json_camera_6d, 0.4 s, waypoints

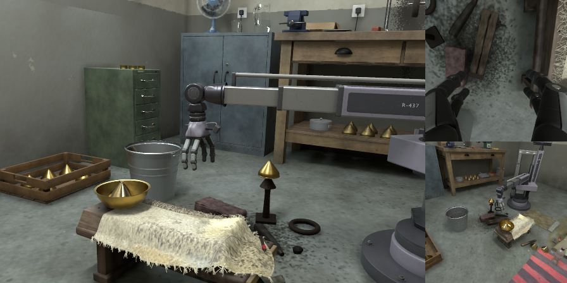R -47 74 1273, 4 99 17, -50 16 -85, 106, tips 18 -61 147, 18 61 147, -18 61 147, -18 -61 147. Camera 662, 3 -98 -21
{"arm": {"position": [-0.047, 0.074, 1.273], "rotation": [0.864, 0.051, -0.502, -0.503, 0.162, -0.849], "gripper": 0.106, "thumb": [0.018, -0.061, 0.147], "index": [0.018, 0.061, 0.147], "middle": [-0.018, 0.061, 0.147], "ring": [-0.018, -0.061, 0.147]}}

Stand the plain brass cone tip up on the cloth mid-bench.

{"arm": {"position": [0.076, 0.057, 1.369], "rotation": [0.865, 0.085, -0.495, -0.503, 0.161, -0.849], "gripper": 0.106, "thumb": [0.018, -0.061, 0.147], "index": [0.018, 0.061, 0.147], "middle": [-0.018, 0.061, 0.147], "ring": [-0.018, -0.061, 0.147]}}
